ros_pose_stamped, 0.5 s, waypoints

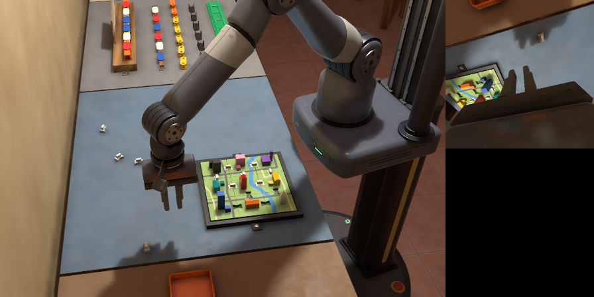R 577 140 946, -1 0 -100, 98 -17 -1, 18. Base. Camera 753 916 1768, -27 -71 -64, -93 36 -1
pose: {position: {x: 0.5768, y: 0.1395, z: 0.9457}, orientation: {x: -0.766, y: -0.643, z: 0.002, w: 0.002}}
gripper: {position: 0.0177}
base: {forward: 0.0000, left: 0.0000, turn_left: 0.000}

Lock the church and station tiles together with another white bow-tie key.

pose: {position: {x: 0.6515, y: 0.1663, z: 0.8857}, orientation: {x: -0.761, y: -0.649, z: 0.000, w: 0.001}}
base: {forward: -0.0001, left: 0.0001, turn_left: 0.000}
